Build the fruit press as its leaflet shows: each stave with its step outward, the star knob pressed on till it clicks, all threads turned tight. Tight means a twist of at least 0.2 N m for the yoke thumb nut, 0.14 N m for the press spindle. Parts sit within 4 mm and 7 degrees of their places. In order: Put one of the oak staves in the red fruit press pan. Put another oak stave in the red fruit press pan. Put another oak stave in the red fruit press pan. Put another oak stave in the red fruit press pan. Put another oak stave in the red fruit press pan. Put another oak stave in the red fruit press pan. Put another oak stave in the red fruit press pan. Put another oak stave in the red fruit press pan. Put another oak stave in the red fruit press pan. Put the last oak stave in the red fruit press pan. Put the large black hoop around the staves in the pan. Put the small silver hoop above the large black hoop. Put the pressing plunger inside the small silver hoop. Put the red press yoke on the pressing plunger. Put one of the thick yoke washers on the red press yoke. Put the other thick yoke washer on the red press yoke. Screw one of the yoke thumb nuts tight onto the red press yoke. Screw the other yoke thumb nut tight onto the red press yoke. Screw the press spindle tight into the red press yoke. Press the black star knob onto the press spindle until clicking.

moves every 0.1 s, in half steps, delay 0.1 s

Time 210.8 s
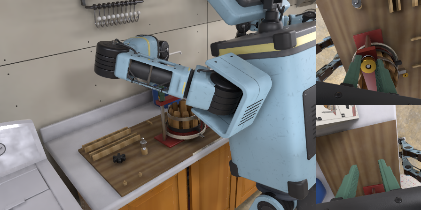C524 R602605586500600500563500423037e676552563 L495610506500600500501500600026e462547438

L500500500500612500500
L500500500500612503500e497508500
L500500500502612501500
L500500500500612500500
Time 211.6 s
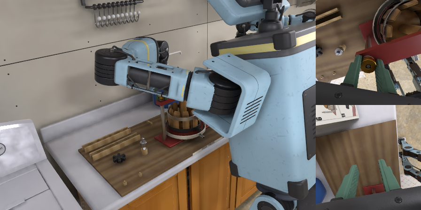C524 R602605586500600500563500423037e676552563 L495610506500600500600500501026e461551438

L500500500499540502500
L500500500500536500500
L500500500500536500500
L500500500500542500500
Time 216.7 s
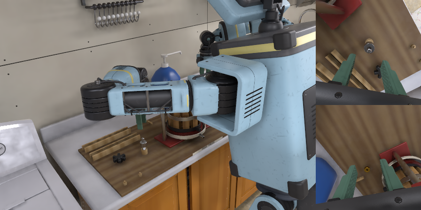C524 R547620576492600496536500407043e628550572 L473635486500600500485500401048e455569413

R408568484499520507500 L501536498500492500500
R413572485501520506500 L502514501
R420582485501520506500
R435584489501516506500
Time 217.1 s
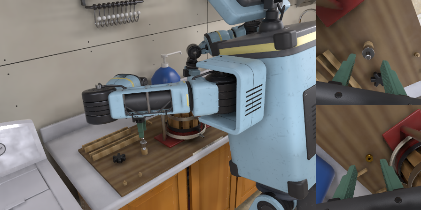C524 R528636572487599497522500402043e609558569 L473640486500600500489500401048e455571413

R454582494501512506500 L500500500
R477564497
R494540501500504503500
R500518503
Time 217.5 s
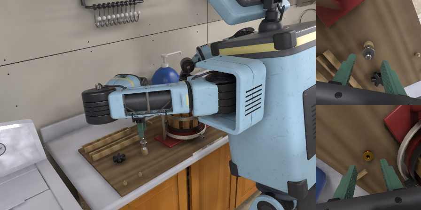C524 R521649570485599497516500401043e602567567 L473640486500600500488500401048e455571413

hold
hold
hold
R497518500
R493538499500498500492
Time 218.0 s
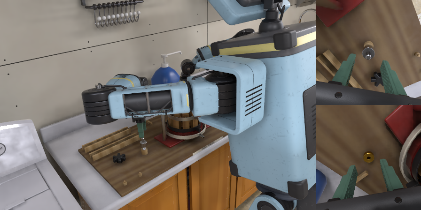C524 R521650571484599498516500401043e602567567 L473640486500600500488500401048e455571413

R490552497
R486552499
R490546500
R493536499
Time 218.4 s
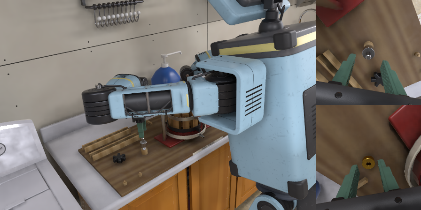C524 R519661570485599497517500401035e598576564 L473640486500600500488500401048e455571413

R497520500
hold
hold
R500500500500500500464
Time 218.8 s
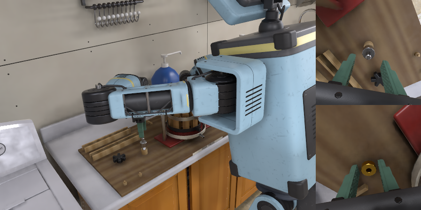C524 R518665570484599497517500401035e597578564 L473640486500600500488500401048e455571413

L500500500
hold
hold
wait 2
R500482500500502500500
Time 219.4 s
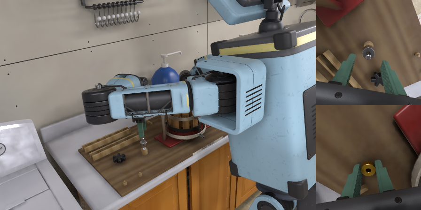C524 R518665570484599497517500401025e597578564 L473640486500600500488500401048e455571413

R500462500500508500500e502468507
R500428500500520500500
R505406497500532500500
R507390495500542500500
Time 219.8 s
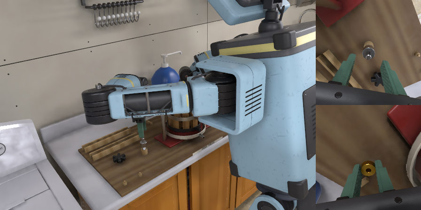C524 R518657570484599498510500400025e598571565 L473640486500600500488500401048e455571413

R510390490498548499500
R514390486498552499500
R519392482500554497500
R525396479501556498500e521420489
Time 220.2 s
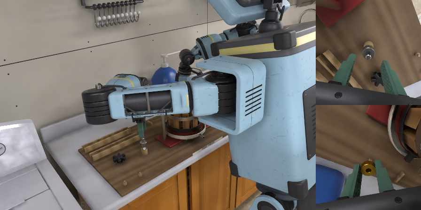C524 R521630568485599505470500404025e605551566 L473640486500600500488500401048e455571413

R528398474500558500500e524418486
R532398469500558500500
R537404463498558499500
R539402460498554499500
